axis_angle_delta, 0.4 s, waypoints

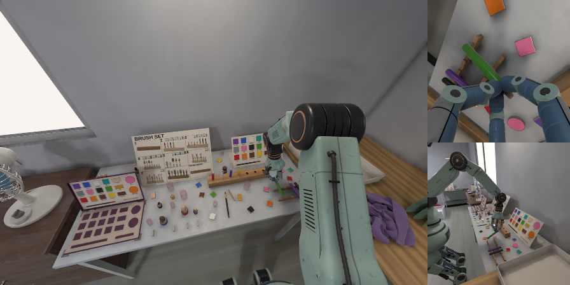R 421 -221 74, -27 -20 -94, 96 6 -28, 2, tips 0 -4 144, 10 4 146, -11 3 146. Base. Camera 56 194 730, 73 -15 -67, -20 -98 0

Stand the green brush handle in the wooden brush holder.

position: 2.6 4.0 4.3; rotation: -0.11 -0.93 0.36 26.0; gripper: 0.0; thumb: 0.0 0.4 -0.2; index: -1.1 -0.4 -0.6; middle: 1.0 -0.3 -0.5
base: 0.0 0.0 0.0
